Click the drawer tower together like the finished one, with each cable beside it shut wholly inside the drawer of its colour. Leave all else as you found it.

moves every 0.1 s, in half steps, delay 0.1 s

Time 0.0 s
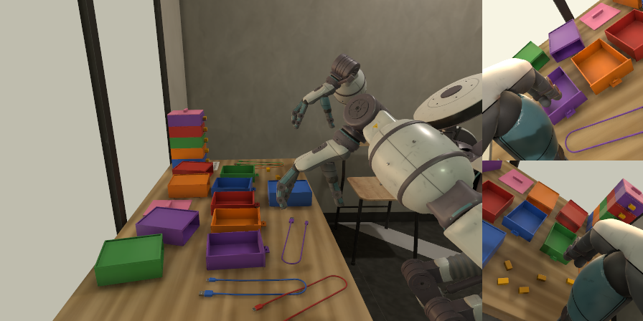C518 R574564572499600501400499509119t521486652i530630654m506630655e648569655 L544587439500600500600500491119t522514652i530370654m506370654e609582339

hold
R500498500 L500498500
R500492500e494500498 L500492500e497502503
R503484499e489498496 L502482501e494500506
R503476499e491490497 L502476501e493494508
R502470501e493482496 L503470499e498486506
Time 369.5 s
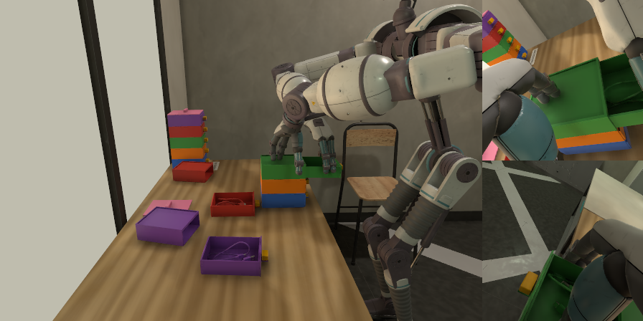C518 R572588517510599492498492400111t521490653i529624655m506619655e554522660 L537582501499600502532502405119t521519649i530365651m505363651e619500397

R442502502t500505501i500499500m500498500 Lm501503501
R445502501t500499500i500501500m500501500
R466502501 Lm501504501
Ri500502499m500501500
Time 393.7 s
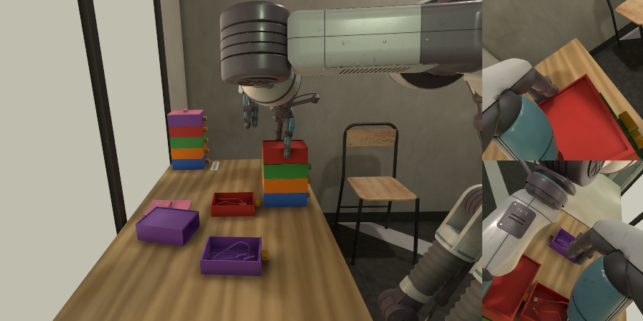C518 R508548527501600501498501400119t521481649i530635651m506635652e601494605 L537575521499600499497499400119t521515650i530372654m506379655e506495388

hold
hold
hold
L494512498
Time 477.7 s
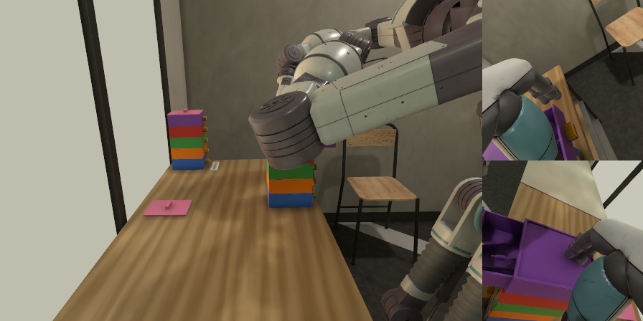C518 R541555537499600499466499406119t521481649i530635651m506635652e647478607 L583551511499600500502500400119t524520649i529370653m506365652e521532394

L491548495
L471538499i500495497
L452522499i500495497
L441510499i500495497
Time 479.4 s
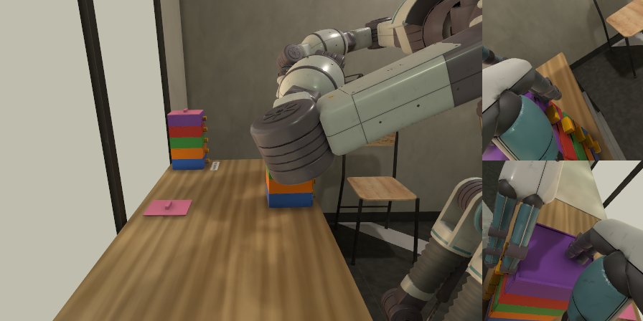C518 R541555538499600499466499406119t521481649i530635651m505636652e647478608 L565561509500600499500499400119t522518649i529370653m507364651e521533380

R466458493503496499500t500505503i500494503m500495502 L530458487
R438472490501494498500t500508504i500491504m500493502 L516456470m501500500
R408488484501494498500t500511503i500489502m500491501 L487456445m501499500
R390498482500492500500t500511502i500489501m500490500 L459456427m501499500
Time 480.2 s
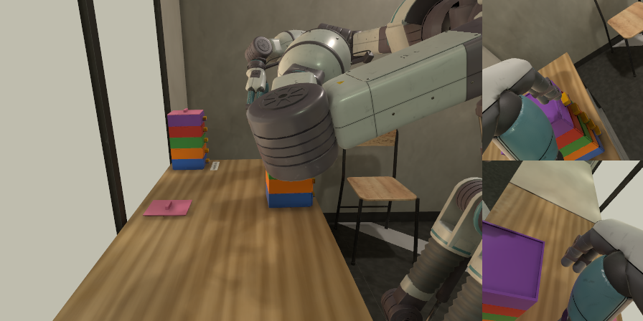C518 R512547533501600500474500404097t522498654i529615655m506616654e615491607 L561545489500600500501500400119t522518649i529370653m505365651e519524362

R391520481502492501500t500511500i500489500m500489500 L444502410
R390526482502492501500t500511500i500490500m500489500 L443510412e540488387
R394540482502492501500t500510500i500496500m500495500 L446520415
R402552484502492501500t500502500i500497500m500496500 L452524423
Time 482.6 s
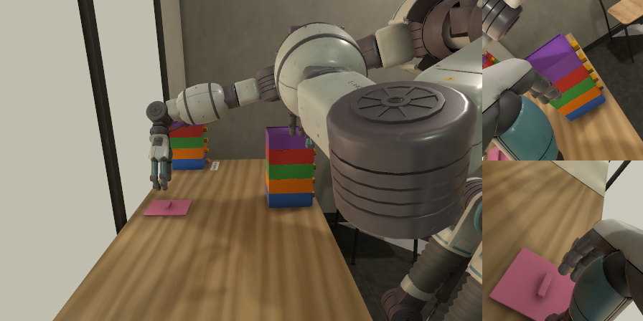C518 R428602519501600501496501400061t521518653i530598655m506599654e530521537 L541549456500600499501499400119t522518649i529370653m505364651e535522320

L501500498
hold
R500502500
hold
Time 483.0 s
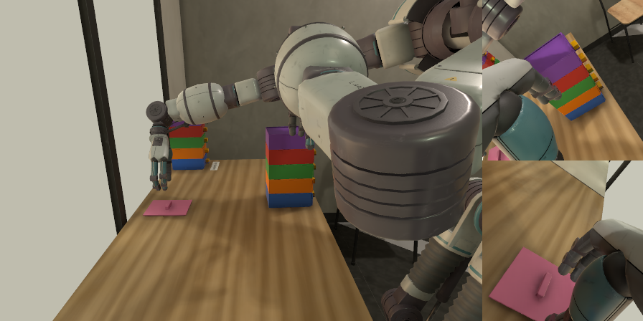C518 R428602520501600501496501400061t521518653i530598655m506599654e530521537 L541549456500600499501499400119t522518649i529370653m505364651e535522320

hold
R505514485499500502500
R510528470
R513540460
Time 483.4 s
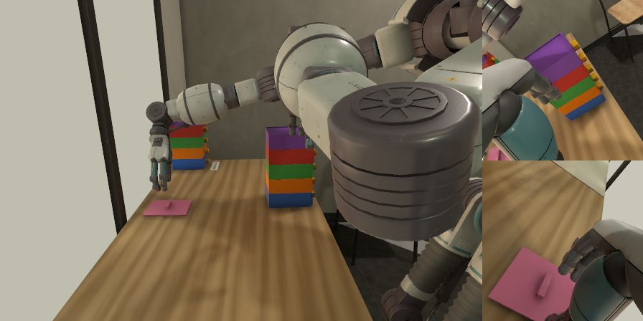C518 R428603518501600501496501400061t521518653i530598655m506599654e531521538 L540549456500600499501499400119t522518649i529370653m505364651e535522320

R511536460497500501500
R510536470
R506532483
R503528492
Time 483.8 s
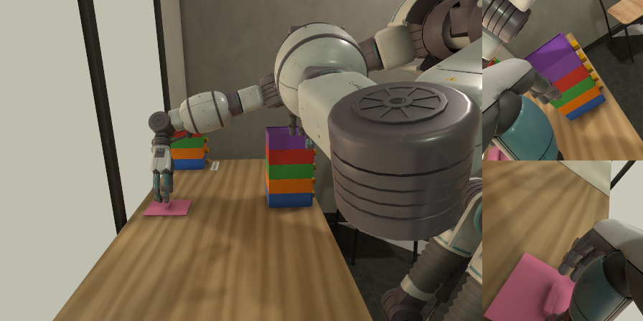C518 R430611511500600500496500400061t521518653i530598655m506599654e533527539 L541549456500600499501499400119t522518649i529370653m505364651e535522320

R501528496t500502500i500498500m500499500
R501528498t500505500i500495500m500495500
R500526500t500505500
R500518500t500505500i500495500m500495500
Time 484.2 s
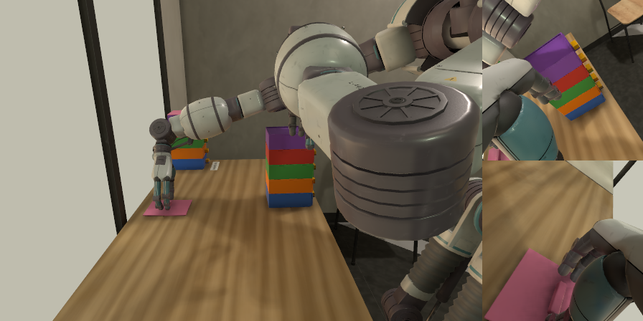C518 R431617510500600500496500400057t522519653i530596655m506597654e532529535 L541549456500600499501499400119t522518649i529370653m505364651e535522320

Rt500504500i500495500m500496500
Rm500496500
Rt500499500i500495500m500496500 L497500501
Ri500495500m500496500
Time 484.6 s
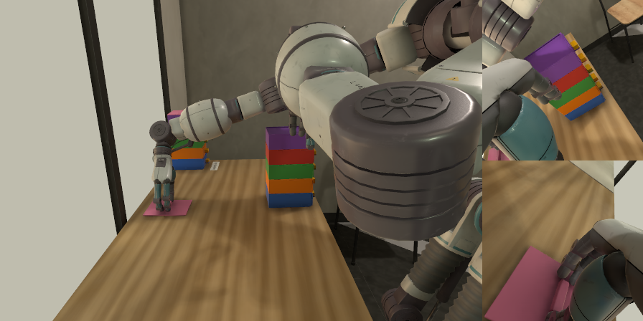C518 R431618509500600500496500400050t521522653i530592655m506591654e532530533 L541549456500600499501499400119t522518649i529370653m505364651e535522320

Ri500494500m500496500
R501506503i500494500m500496500
R501504504i500494500m500496500
Ri500493500m500496501
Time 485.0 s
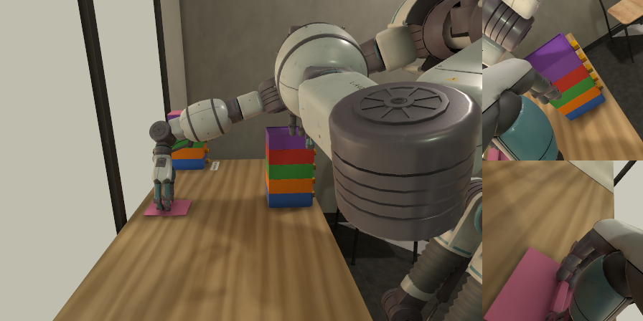C518 R431618509500600499496500400047t521520653i529588655m506586654e532530533 L541549456500600499501499400119t522518649i529370653m505364651e535522320

Ri500498499m500496500
Rm500495500
Rm500494500
hold
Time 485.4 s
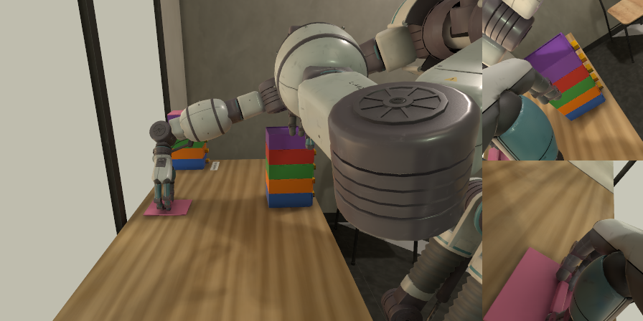C518 R431618509500600500496500400045t521519653i530587655m506581655e532530533 L541549456500600499501499400119t522518649i529370653m505364651e535522320

R501502503i501500500m500494500
R501500503m500494500
Rm500494499
Ri499500500m500494499
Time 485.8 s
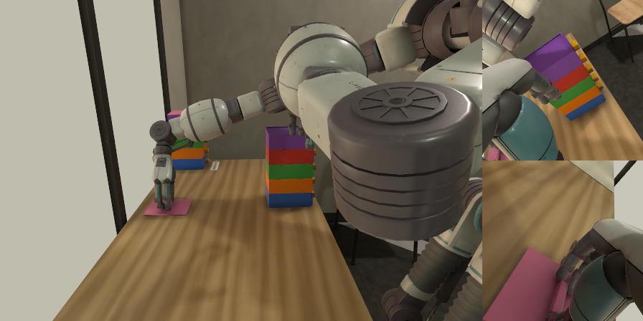C518 R431618510500600500496500400042t522519653i530588655m505575655e532530534 L540549456500600499501499400119t522518649i529370653m505364651e535522320

Rm500494500
hold
Rm500495500
Rt500507499i500497499m500499499
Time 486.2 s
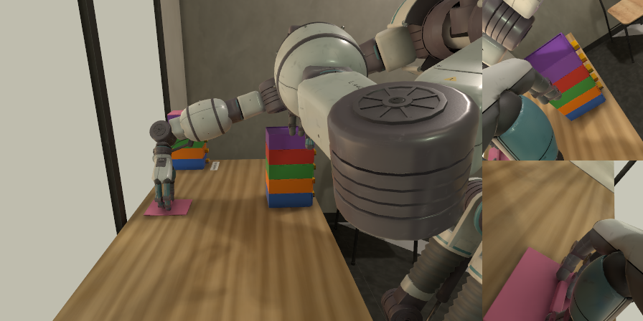C518 R431618510500600500496500400039t522519653i529588655m505569655e532530534 L540549456500600499501499400119t522518649i529370653m505364651e535522320

Rt501516498i500492498m501497498
Rt501524496i500487497m501496497
Ri500486497
Rt502519497i500485497m500496499
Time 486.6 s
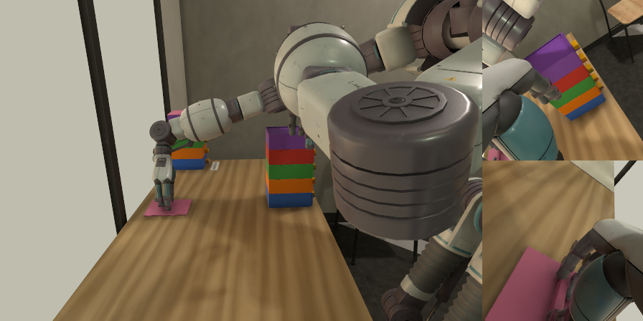C518 R431618510500600500496500400032t521524653i530589654m506565653e532530534 L540549456500600499501499400119t522518649i529370653m505364651e535522320

Ri499484497m500498500
Rt503518497
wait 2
R502484501e504488520
R502464501
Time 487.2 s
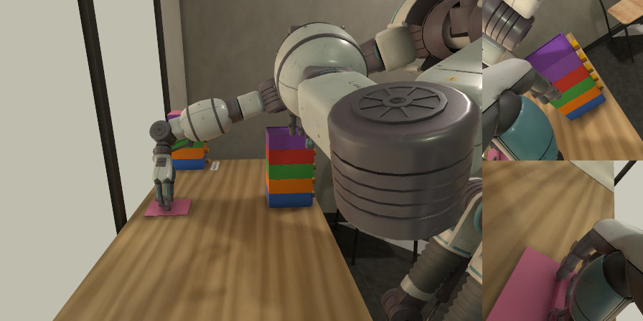C518 R431618510500600500496500400031t520525653i530589655m506564653e532530534 L540549456500600499501499400119t522518649i529370653m505364651e535522320

R499438502t504520496i500482496
R501424503t504518497i500483496m500501500
R509412505
R522410509t504520496i499482496m500499500e527460570
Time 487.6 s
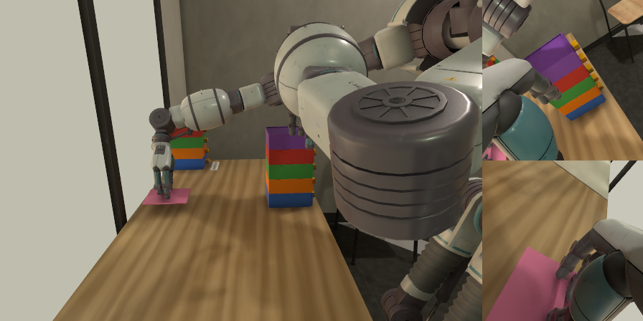C518 R431604510500600500496500400031t521525653i530589655m506564653e534525542 L540549456500600499501499400119t522518649i529370653m505364651e535522320

R540408520m500499500e543458588
R558410528498498499500t504522495i499481495e555462594
R569414533t504525494i499479494m500499499e562466592
R569412533t504526494i499478494m500498499e563464584
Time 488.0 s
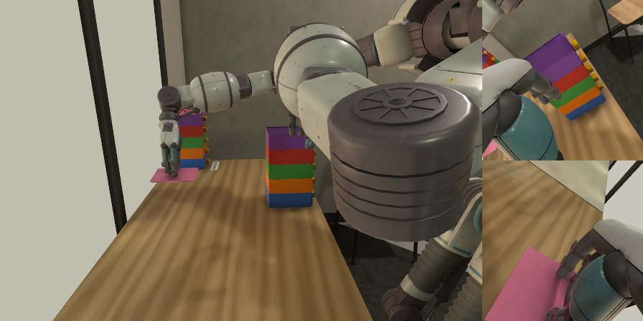C518 R441585514499600501497501400031t522525653i530589655m506564653e543517560 L540549456500600499501499400119t522518649i529370653m505364651e535522320

R569412533e561464575
R569414533m500499500e560464566
R567410533e560462562
R567412533499498497500e558462555
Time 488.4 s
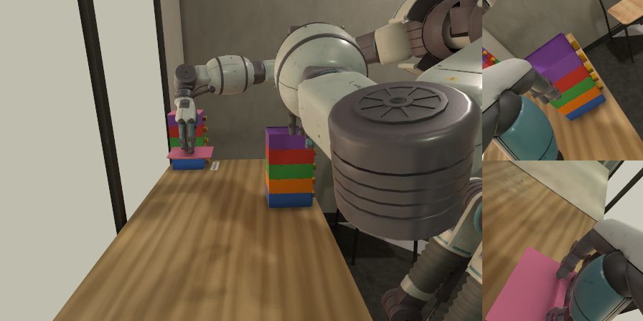C518 R455567521499600501497501400030t522526653i530589655m506563653e556509577 L540549456500600499501499400119t522518649i529370653m505364651e535522320

R570416532e559466551
R569414533e562464548
R576420538i500477494m500501500e566466547
R584430540499498497500e573468547
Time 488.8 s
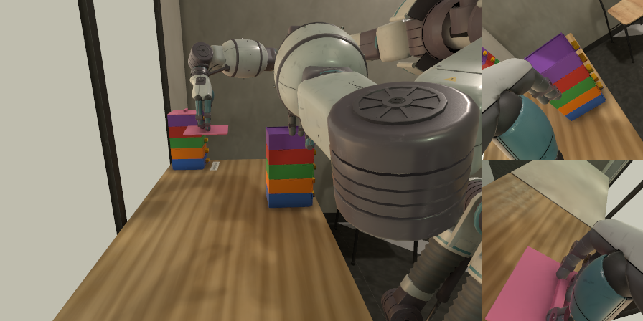C518 R470549528499600501498501400030t522526653i530589655m506563653e569501588 L540549456500600499501499400119t522518649i529370653m505364651e535522320

R591444543
R594454546t504525494i499478494m500496498
R599470550
R604484549499498497500
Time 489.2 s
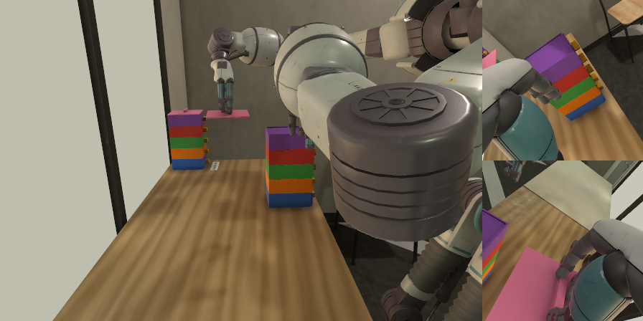C518 R489538537499600501498501400029t521526653i531589655m506562652e587495598 L540549456500600499501499400119t522518649i529370653m505364651e535522320

R604492549
R604496549
R602500549498498499500
R596500547
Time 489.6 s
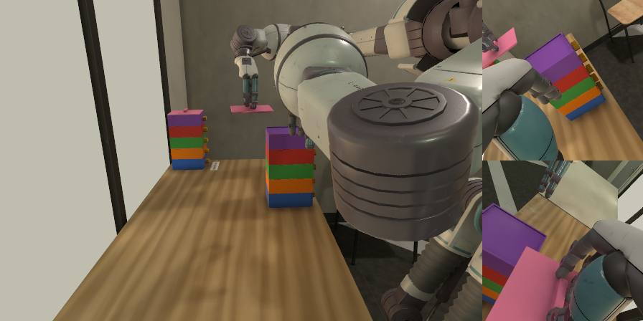C518 R511537547499600501499501400028t521526653i531589655m506560651e609491606 L540549456500600499501499400119t522518649i529370653m505364651e535522320

R580500539
R562500529t506525494i498477494
R532502517
R510502508t505522495i499479494m500501500
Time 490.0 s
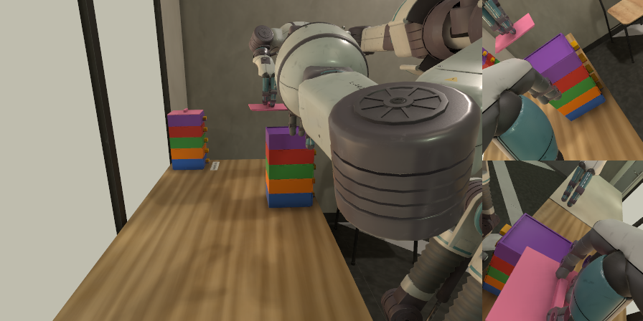C518 R526537554499600500500500400028t522526653i530589655m506560651e628485608 L541549456500600499501499400119t522518649i529370653m505364651e535522320

Rt504517497i499482496m500503502
R498500499t503514498i499485497
R502500494t502510498i499488497m500503501
R511504474
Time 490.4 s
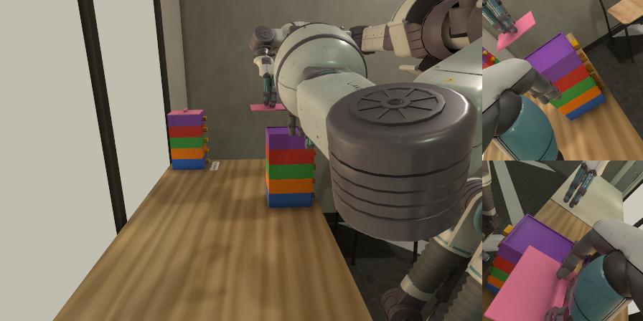C518 R526537554499600500500500400031t523525653i529589655m506562653e629484608 L540549456500600499501499400119t522518649i529370653m505364651e535522320

R520508447t502513498i500486497
R525512424502500501500t502516497i500485497m500499500
R530516411504500501500t502519497i500483497
R531518407t502521496i500482496m500498499
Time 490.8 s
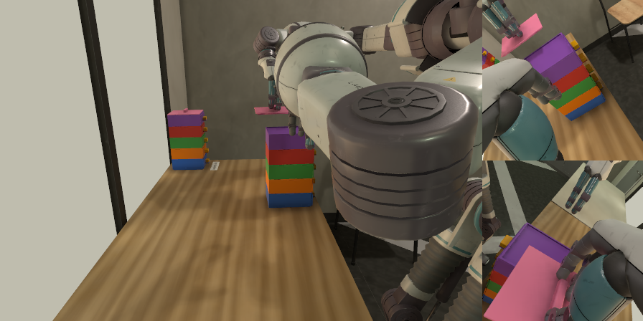C518 R531539543499600501500501400031t523524653i530589655m506563652e630484608 L540549456500600499501499400119t522518649i529370653m505364651e535522320

R530516409501502503500t502524495i500480495m500497499
R529516419t503525494i499478494m500497498
R524518434499500502500
R514528458499500502500t504525494
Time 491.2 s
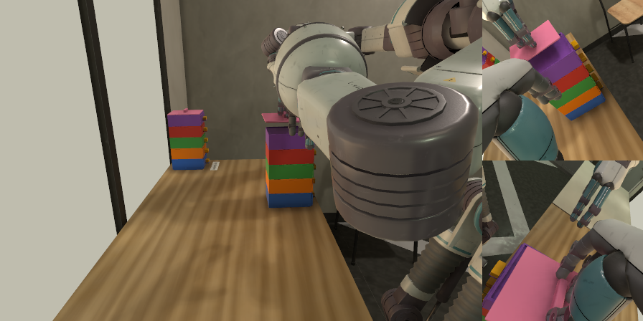C518 R537543525498600503499503400029t522525653i530589655m506560651e628485608 L540549456500600499501499400119t522518649i529370653m505364651e535522320

R506534481
R502528494t504522495i500479494m500501501
R500516500t503521496i500480495m500502501
R500510500t503517497i500482496m500503502
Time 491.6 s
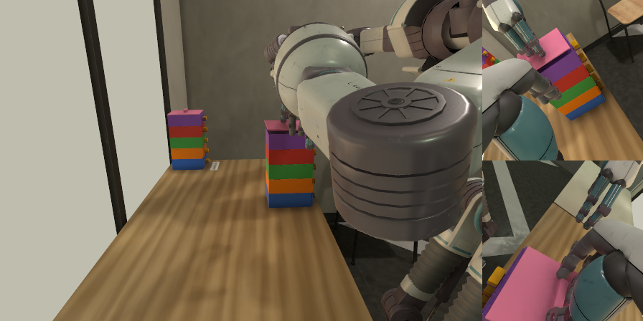C518 R538549520498600503499503400029t522526653i530589655m506560651e627486608 L540549456500600499501499400119t522518649i529370653m505364651e535522320

R502510501m500502501
R503506497
R506504494
R509502490498500499500
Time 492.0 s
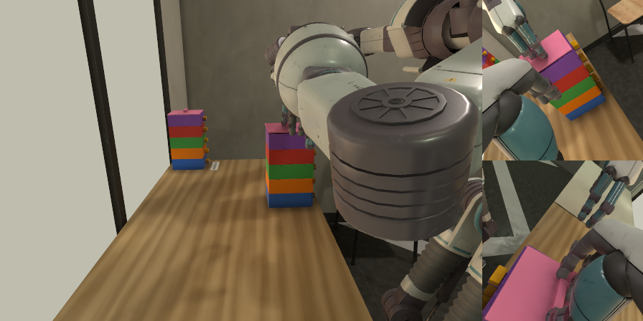C518 R539550520497600503499503400030t522525653i530589655m506562652e627486608 L540549456500600499501499400119t522518649i529370653m505364651e535522320

R509502490t502511498i499487497m500502501
R506502494497500497500t502514498i499485497
R503504499496500494500t503517497i499483496m501500500
R499506502496500494500t503518497i500483496m500498499
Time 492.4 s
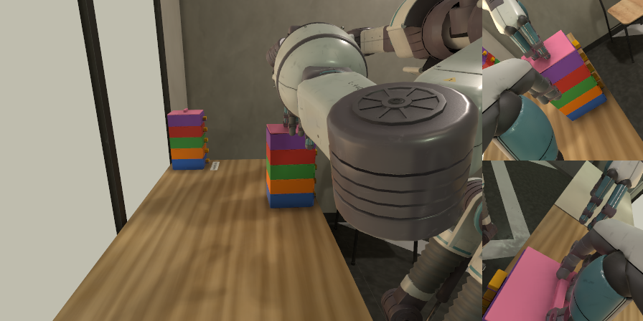C518 R540551519499600501499501400031t522524653i529589655m506563653e628486608 L540549456500600499501499400119t522518649i529370653m505364651e535522320

R497506503495500496500
R497504503497500497500
R499504504t503521496i499482495
R497504503499500497500t503523495i499480495m500499499
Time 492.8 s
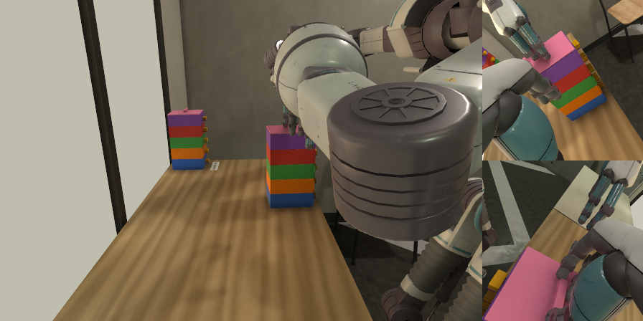C518 R540551519502600499499499400030t522525653i530589655m506562652e627487608 L540549456500600499501499400119t522518649i529370653m505364651e535522320

R497504503t503526494i499479494m500498499
R497504503498500499500i500478494
hold
hold
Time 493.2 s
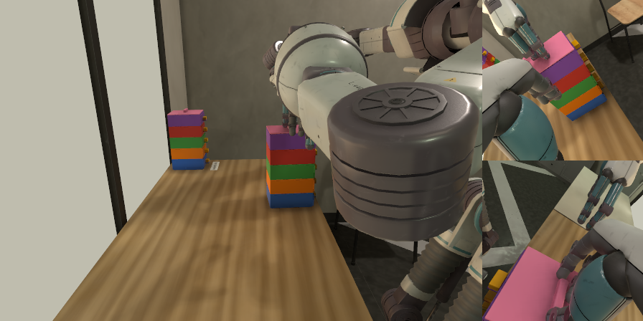C518 R540551519503600498499498400029t522526653i530589655m506560651e626487608 L540549456500600499501499400119t522518649i529370653m505364651e535522320

hold
R499508502
R499514502
R499518502
R499524502
R499528502t501526494i499480495
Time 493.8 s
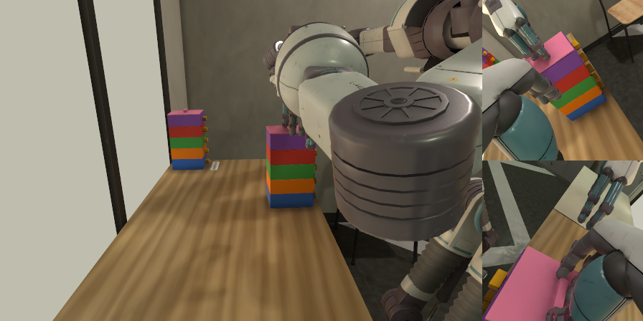C518 R540552519503600498499498400028t522526653i530589655m506560651e626487608 L541549456500600499501499400119t522518649i529370653m505364651e535522320

R497530501
R497532501
hold
hold
R497504503
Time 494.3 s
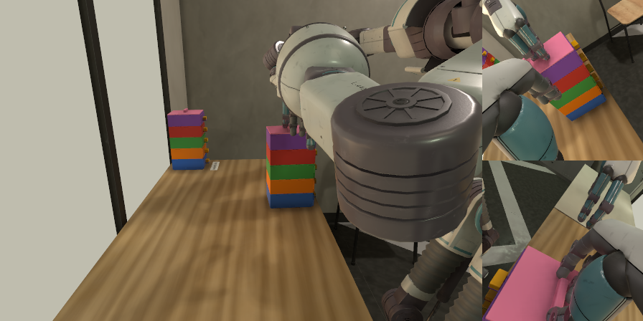C518 R540552519503600499499499400028t522526653i530590655m506560651e626488608 L541549456500600499501499400119t522518649i529370653m505364651e535522320

R497502503t501519496i499484497
R497494501t501506499i500494499
R500486500t500499500i500499500
R500484500i500500499m500501500
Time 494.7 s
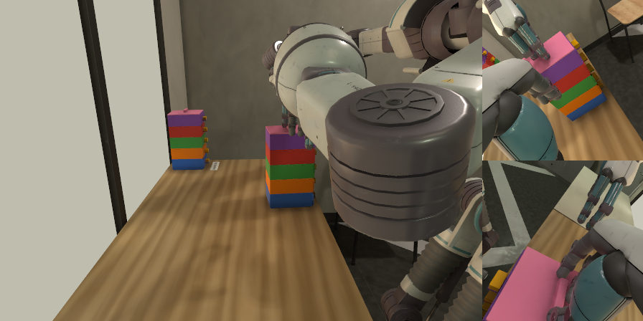C518 R539551520503600498499498400029t521526653i530591655m506560651e626487608 L540549456500600499501499400119t522518649i529370653m505364651e535522320

Rt501499500i500501500m500502500
hold
R500500500t500497500i500504500m500510502
R499480502t500495500i500507500m500518503
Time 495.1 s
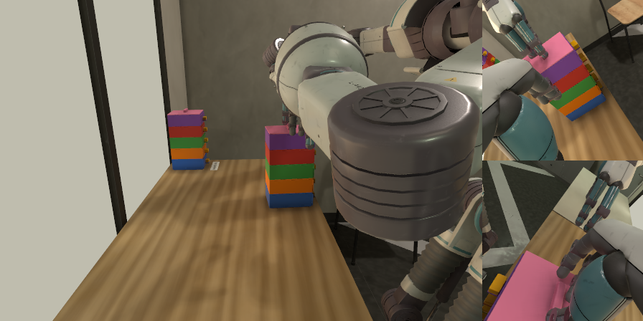C518 R539549520503600498499498400032t522525653i530592655m506562651e626487608 L541549456500600499501499400119t522518649i529370653m505364651e535522320

R501456504t500501501i500501500m500515503
R498442518t500499501i500502500m500516502
R498442539t500496500i500504500m500516501
R494452568t500492500i500509500m500517500
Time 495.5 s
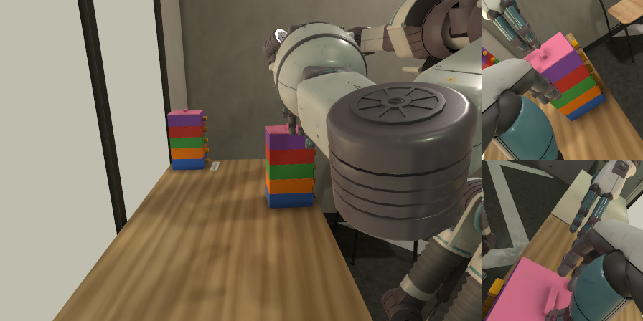C518 R539540522502600498499498400046t522523654i530596655m506582654e628486608 L540549456500600499501499400119t522518649i529370653m505364651e535522320

R494462589t500490500i500510500m500515500
R493470597t500489500i500511500m500512500
R494474593t500489500i500511500m500511500
R494478576t500488500i500511500m500511500
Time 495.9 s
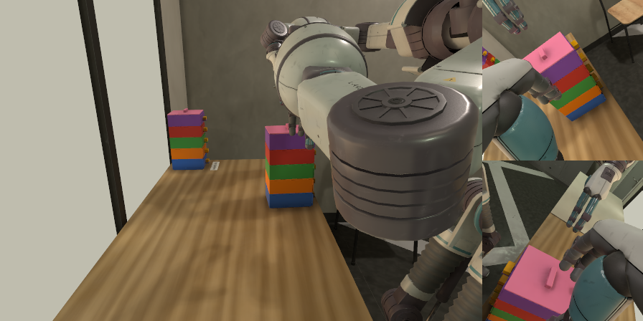C518 R538532540502600497499497400074t521511654i530609655m506601655e635481608 L540549456500600499501499400119t522518649i529370653m505364651e535522320

R496484556t500488500i500511500m500511500
R496492530t500489500i500510500m500511500
Rt500492500i500507500m500509500
Rt500497500
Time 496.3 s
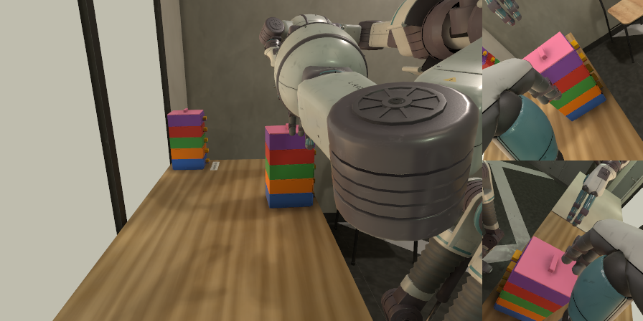C518 R537529550503600497499497400103t521496654i530624655m506615655e638480608 L540549456500600499501499400119t522518649i529370653m505364651e535522320

Ri499499500
Rt500502500i499497500
Rt500503500i500497500
hold
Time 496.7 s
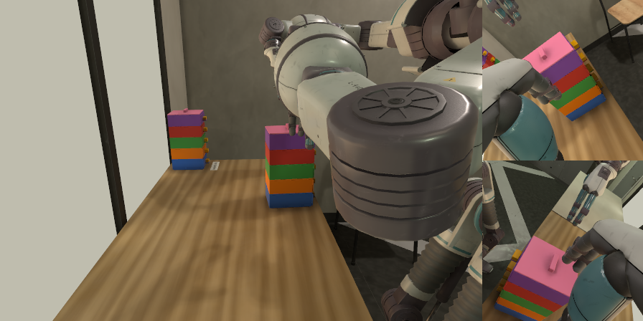C518 R537529550503600498499498400105t521495654i530623655m506619655e638480608 L540549456500600499501499400119t522518649i529370653m505364651e535522320

Ri500498500
Ri500498500
Ri500497500
hold
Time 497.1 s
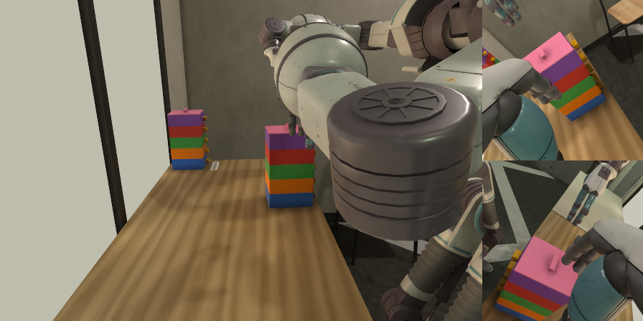C518 R537529550503600498499498400102t522497654i530620655m506619655e638480608 L540549456500600499501499400119t522518649i529370653m505364651e535522320

hold
hold
hold
hold
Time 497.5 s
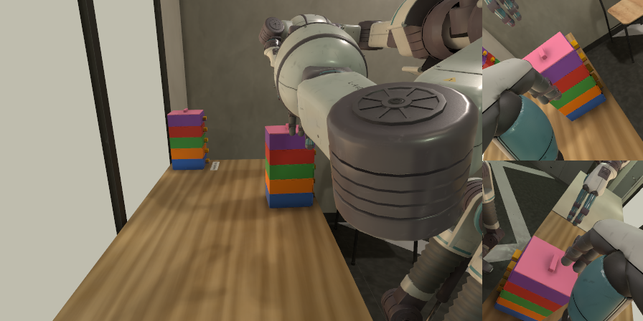C518 R537529550503600498499498400101t522497654i530618655m506619655e638480608 L540549456500600499501499400119t522518649i529370653m505364651e535522320

done
